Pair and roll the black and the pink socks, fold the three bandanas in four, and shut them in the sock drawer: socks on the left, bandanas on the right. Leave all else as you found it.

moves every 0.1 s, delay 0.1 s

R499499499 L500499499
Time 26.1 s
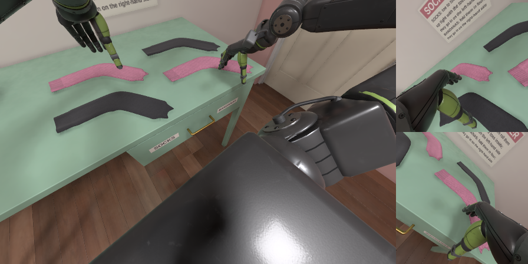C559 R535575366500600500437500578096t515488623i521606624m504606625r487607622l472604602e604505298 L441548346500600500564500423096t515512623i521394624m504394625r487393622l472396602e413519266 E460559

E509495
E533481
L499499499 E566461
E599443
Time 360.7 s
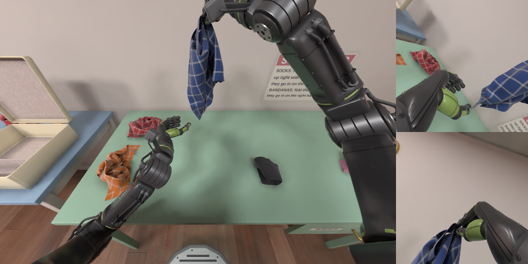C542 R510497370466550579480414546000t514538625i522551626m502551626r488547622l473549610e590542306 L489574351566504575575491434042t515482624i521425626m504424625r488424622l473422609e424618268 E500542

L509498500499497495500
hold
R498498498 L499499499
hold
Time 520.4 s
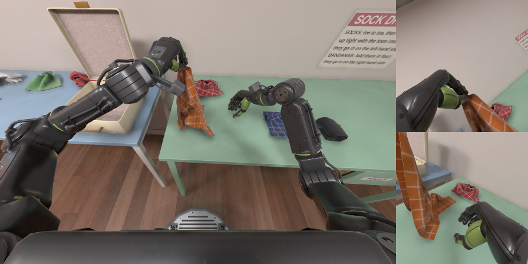C552 R542596359461592498480494598030t515524624i521569625m504570626r487570622l473572609e594600283 L490548363530564571475576441000t516460625i522447626m507453625r487453621l472451610e400566299 E500552

hold
hold
hold
hold
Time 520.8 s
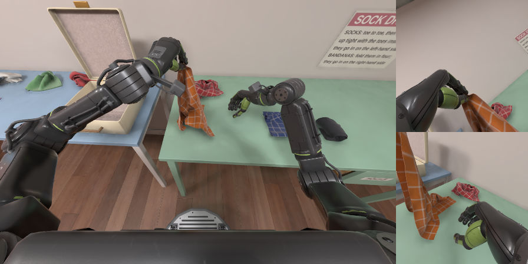C552 R542596359461592498480494598030t515524624i521569625m504570626r487570622l473572609e594600283 L490548363530564571475576441000t516460625i522447626m507453625r487453621l472451610e400566299 E500552

hold
hold
hold
hold
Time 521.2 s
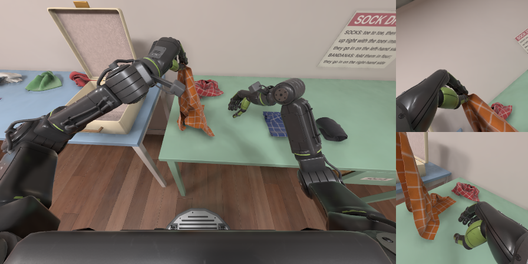C552 R542596359461592498480494598030t515524624i521569625m504570626r487570622l473572609e594600283 L490548363530564571475576441000t516460625i522447626m507453625r487453621l472451610e400566299 E500552

hold
hold
hold
hold
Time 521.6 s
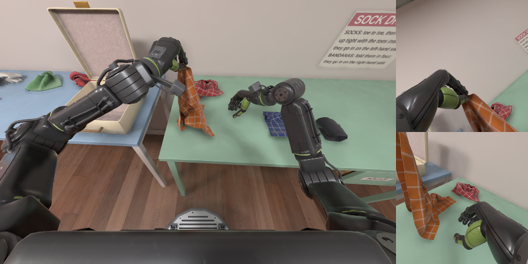C552 R542596359461592498480494598030t515524624i521569625m504570626r487570622l473572609e594600283 L490548363530564571475576441000t516460625i522447626m507453625r487453621l472451610e400566299 E500552

hold
hold
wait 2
R499499497500502501500i500501500r500501500 L500496499
R499498496500505503500t500499500m500501500l500501500 L500493499501500499500
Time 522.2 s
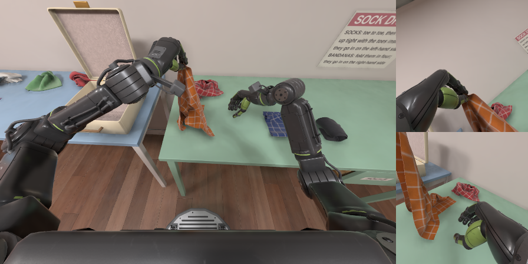C552 R542596359461592498481494598030t515524624i521569625m504570626r487570622l473572609e594600283 L490548363530564571475576441000t516460625i522447626m507453625r487453621l472451610e400566299 E500552

R498497493501509505500i500501500 L500489498502500499500
R497498491501512506500t500498500i500502500m500502500r501502500l500502500 L500486498503500499500
R497498490501513507500 L499483498503500499500
R497497490501513508500t500498500i500502500m500502500l500502500 L499483498503500498500
